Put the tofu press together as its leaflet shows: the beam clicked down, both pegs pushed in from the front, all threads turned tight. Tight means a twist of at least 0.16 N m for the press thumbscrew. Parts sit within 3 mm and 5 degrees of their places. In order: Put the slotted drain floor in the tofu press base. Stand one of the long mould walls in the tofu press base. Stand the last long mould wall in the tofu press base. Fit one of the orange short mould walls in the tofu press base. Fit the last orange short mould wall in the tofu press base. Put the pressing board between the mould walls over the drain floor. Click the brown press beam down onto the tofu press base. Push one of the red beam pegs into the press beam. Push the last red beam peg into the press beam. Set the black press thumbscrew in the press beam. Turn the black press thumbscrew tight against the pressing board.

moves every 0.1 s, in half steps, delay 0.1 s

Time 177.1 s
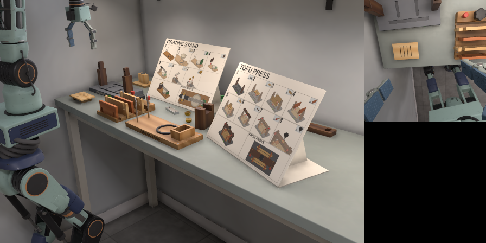C522 R385583700501600500580500440138e353497621

hold
R500496500
R500484500e500484500
R500468500e500466500
R500454500e500456500
R500448500e499456498
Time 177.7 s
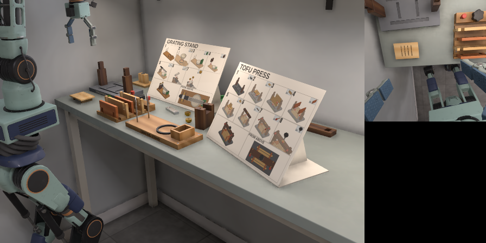C522 R385578700501600500580500440138e353493620

R500450500e499458498
R500458500e500460500
R500460500e500460500
R500462500e500460500
R500462500e500460500
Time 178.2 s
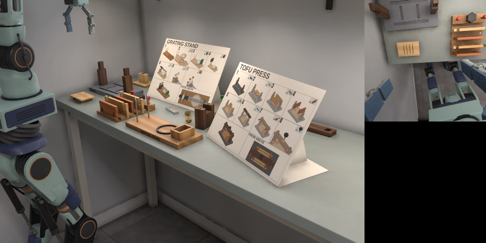C522 R385566700501600500580500440138e353482620

R500460500e500460500
R500464500e501460502
R500480500e502466504
hold
hold
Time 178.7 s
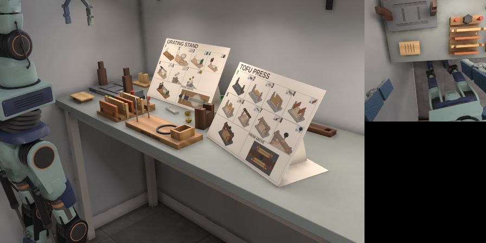C522 R385557700501600500580500440138e353471620

hold
hold
hold
R494514507500500500463
R489530516500498500500
R482552523500488500500
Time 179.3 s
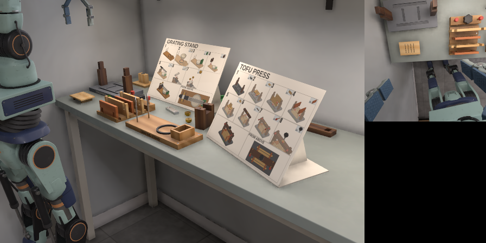C522 R385559700501600500580500440138e353471621

R480566529500478500500
R479566527500470500500
R482558523500466500500
R485552520503466501500
R486554517503464501500
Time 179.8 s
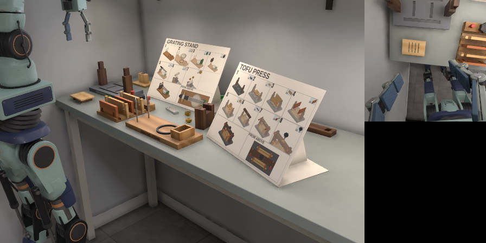C522 R380574707501600499591499458101e357473629

R491552515502466499500
R490554513500464500500
R490554513500464500500
R493554514502466499500
R491554515503466501500
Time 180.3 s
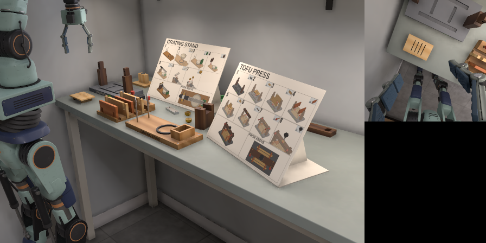C522 R377589711500600500600499491101e360476637

R488552516501464502500
R488552516500464500500
R487554515500464500500
R490554511502466499500
R491554510502466499500
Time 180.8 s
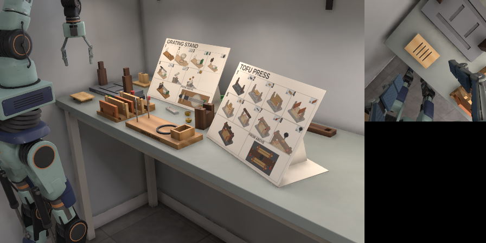C522 R374604715500600499597500525101e365481647

R492554508501464502500
R494558507501464502500
R495560504502466499500
R493564503502468499500
R495566504500474500500
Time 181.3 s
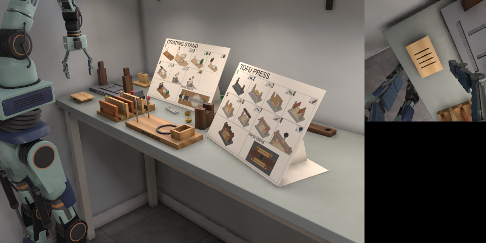C522 R372619717500600500584500555101e370488656

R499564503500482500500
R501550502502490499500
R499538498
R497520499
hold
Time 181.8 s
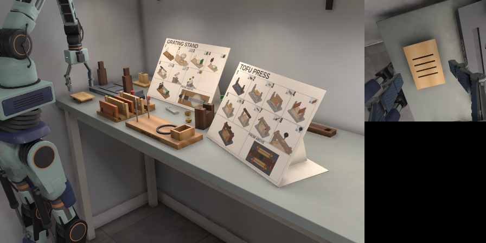C522 R372634718500600500574500567101e373496665

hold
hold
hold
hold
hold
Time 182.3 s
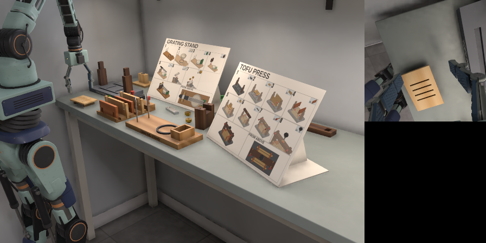C522 R371635718500600500574500567101e373496665

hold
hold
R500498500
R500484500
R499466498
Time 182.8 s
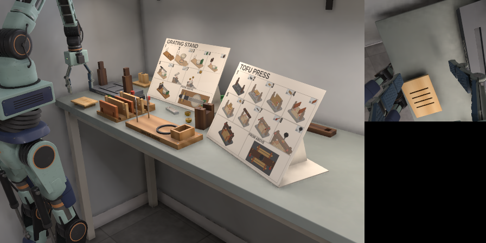C522 R371635718500600500574500567101e373496665

R495444485
R493432470
R507436451500494500500
R523456438500486500500
R535498435498486501500
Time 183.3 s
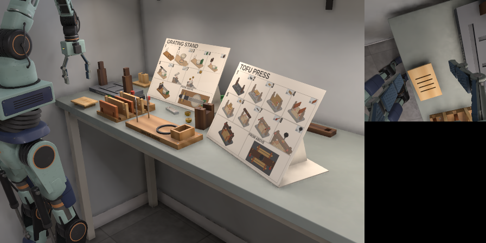C522 R371621712501600501573499568101e371486653

R533540442498490501500
R524564459
R514566477
R506552489
R500536496
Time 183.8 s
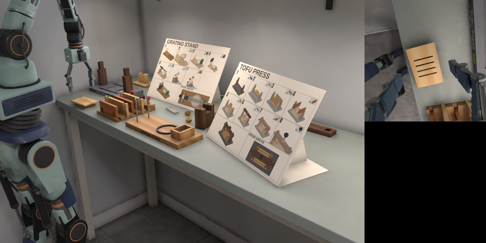C522 R378630699500600500568500573101e375487651

R499516498
R500504500
hold
hold
R504510498
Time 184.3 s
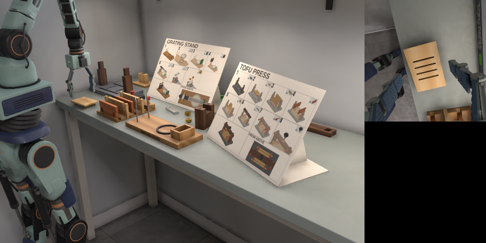C522 R378635698500600500568500573101e376489655

R505520496499500498500
R504530498
R500532500
R502528499
R500522500
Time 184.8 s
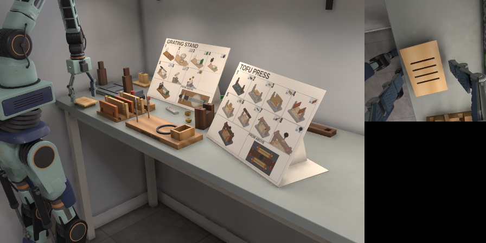C522 R379641698501600500568500573101e377493659

R499512498
hold
hold
R500500500500500500465
hold
hold
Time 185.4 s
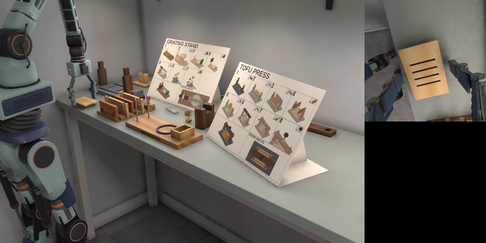C522 R379643698501600500568499573101e377494661

hold
hold
hold
hold
hold
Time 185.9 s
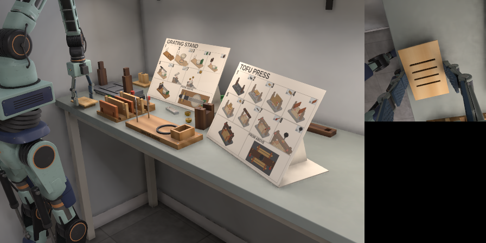C522 R379643698501600500568499573075e377494661

R501482502
R501462502
R505434507
R511416515
R521406528500502500500
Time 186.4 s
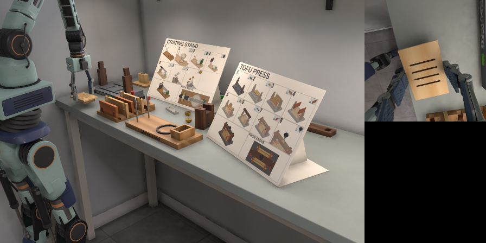C522 R380636698501600500568499573075e376490656

R530410539
R538424557499502503500
R547444571499504503500
R554472583
R556500587500502500500
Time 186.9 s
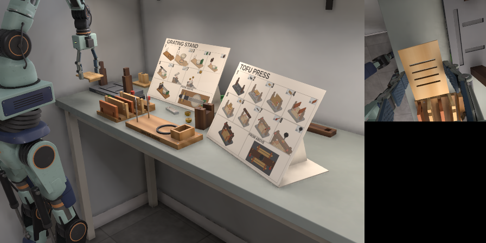C522 R388614710501600500570500572075e377485648

R554526583502504499500
R552544580
R549558577502502499500
R546564569502502499500
R537564556
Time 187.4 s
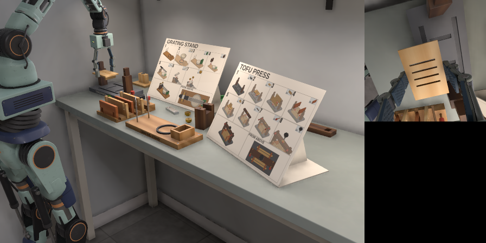C522 R402621733500600499571501570075e387502663

R527560543504502498500
R518548527
R511534515
R503518507
hold
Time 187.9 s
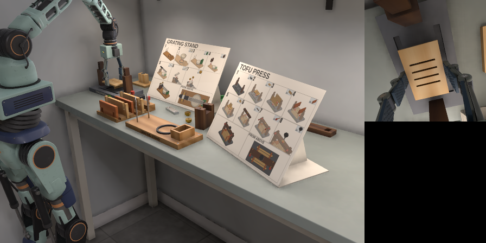C522 R409635743500600499572501569075e391517673

hold
hold
hold
R501502497500498500500
R501504497499498498500
R500506500
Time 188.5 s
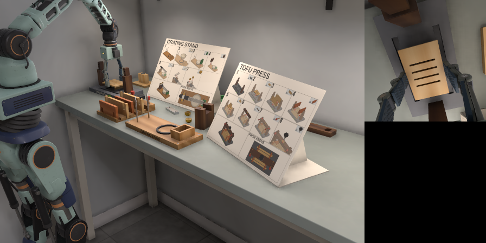C522 R409635743500600500572500570075e391517673

R498508501
R500510500
R502510499
R500510500
R500510500
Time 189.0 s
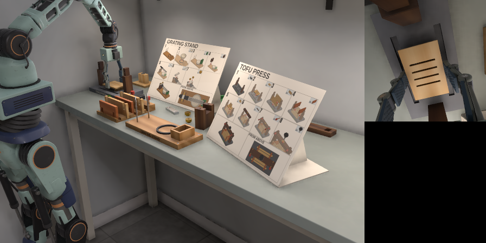C522 R409638743501600500572500570075e391518674

R500510500
R500508500
R500500500
hold
hold
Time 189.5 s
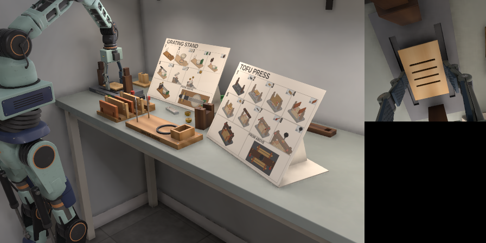C522 R409639743501600500572499570075e391519674

hold
hold
hold
R500500500500500500511
hold
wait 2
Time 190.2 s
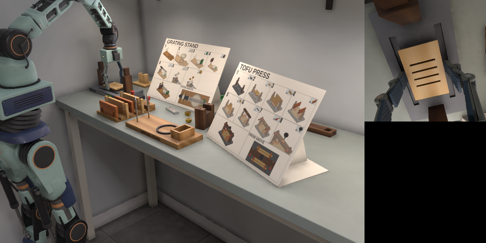C522 R409639743501600500572499570087e391519674

R500496500
R500480500
R498460496
R494436481
R489424461
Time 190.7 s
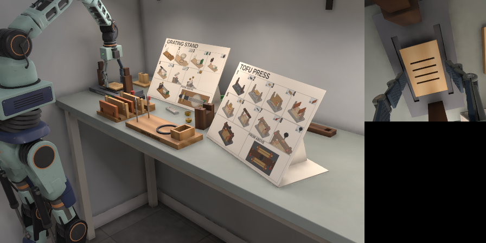C522 R409635743501600500572499570086e391516673

R488426438
R489438415499500503460
R494454402499500503460
R504466395498500501460
R515478395498502501460
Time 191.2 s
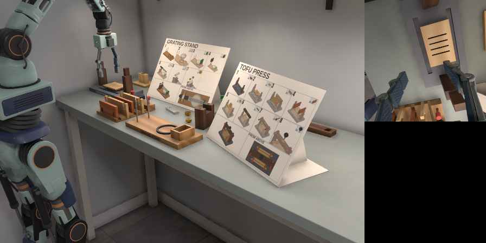C522 R406617725501600501572499570075e387496656

R528486394498504501461
R538492398
R549496402499502503500
R558502409499502503500
R565508415498502501500
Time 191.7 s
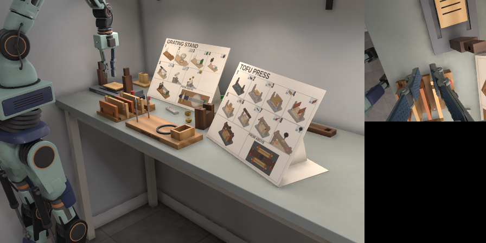C522 R415614697501600501573499568023e386485638

R574514420498502501500
R576520430
R572528445
R559532461
R538532477
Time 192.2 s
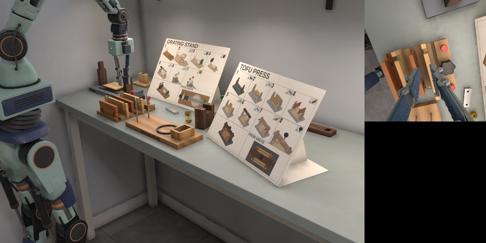C522 R434618677499600500574500567023e394487629

R517528488
R507516497
hold
hold
R498500501499502498500
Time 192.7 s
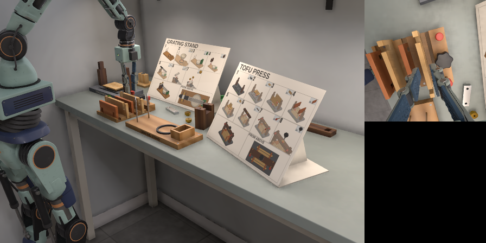C522 R439624674499600500574500567023e400491630

R497510499
R496520500499502498500
R496530500
R496532502
R498528501
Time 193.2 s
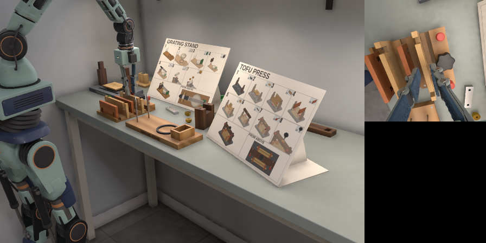C522 R439628674501600500575500566023e400492632

R500522500
hold
R500504500
hold
R500500500500500500477
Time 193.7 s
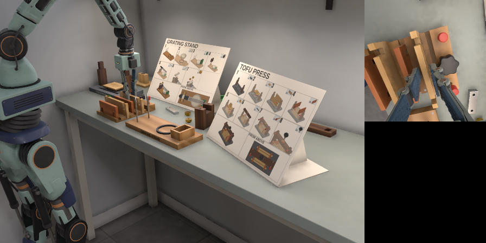C522 R438632674501600500575500566023e402494633

hold
hold
hold
hold
hold
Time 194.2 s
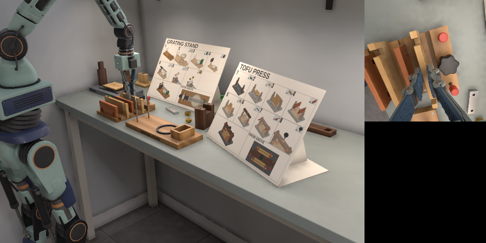C522 R438632674501600500575500566011e403494633

R500490500
R500476500
R501456502
R502436505
R506422515
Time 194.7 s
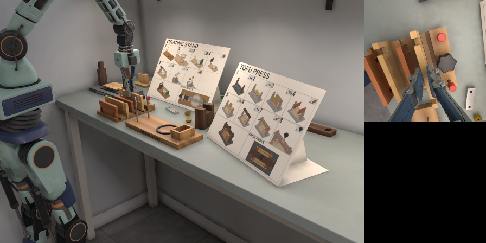C522 R438627674501600500575500566011e400492632

R510414528
R514410546
R515414559500498500500
R513422569
R511434574500498500500
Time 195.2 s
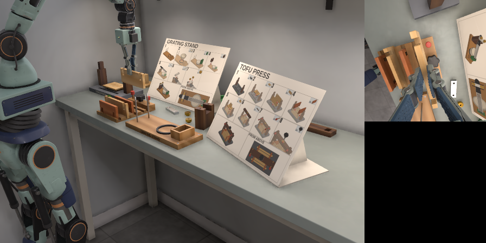C522 R441604683501600500575499567011e393486630

R508444584
R503456591500498500500
R493468599
R485482600
R477498597502498499500
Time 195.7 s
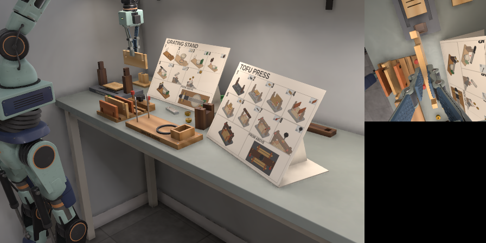C522 R442590706501600499574500568011e394491640

R468512597
R461528591
R454538585
R453548577502498499500
R451556572
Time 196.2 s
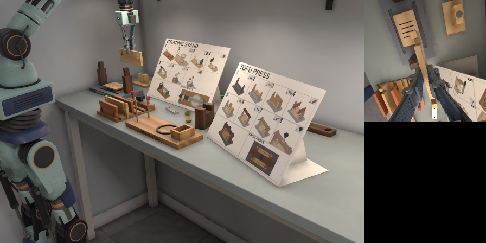C522 R433594732501600499573500568011e395502657

R452566565
R452572556500498500500
R458572544
R469566533
R478556520
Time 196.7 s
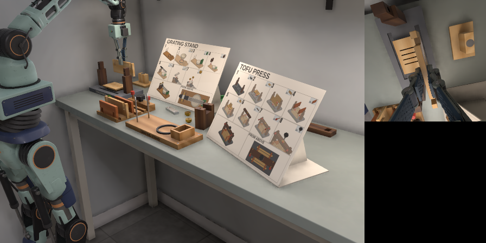C522 R420612748501600499572500570011e392515671

R489542509
R495526502
hold
hold
hold
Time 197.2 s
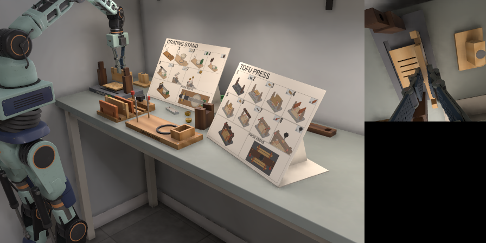C522 R417622751501600500572500570011e392520674

R500500500
hold
R500502500
R500504500
R500506500501502502500
R500508500
R500510500
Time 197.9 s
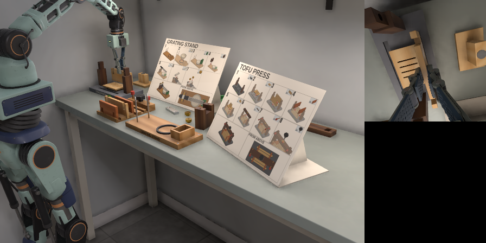C522 R417623751500600500572500569011e392520675

R498510501
R500510500
R500510500
R500510500
R500510500
